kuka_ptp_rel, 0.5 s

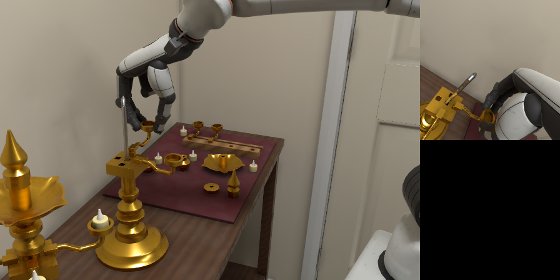R joints -28 -1 97 -36 59 10, 591 233 989, 4 -9 -100, 99 16 2, 24, tips 22 44 176, 33 88 177, 9 90 178, -14 61 79, -31 59 72. Torso joints 306. Base. Camera -1 868 1345, 52 -75 -42, -82 -58 2

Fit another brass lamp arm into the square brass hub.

PTP_REL {A1 -1.30, A2 0.39, A3 1.05, A4 -3.07, A5 -0.51, A6 2.50}
GRIP(9.0)
SET_thumb({thumb_x -1.2, thumb_y 0.1, thumb_z 0.1})
SET_index({index_x 0.9, index_y 0.3, index_z 0.9})
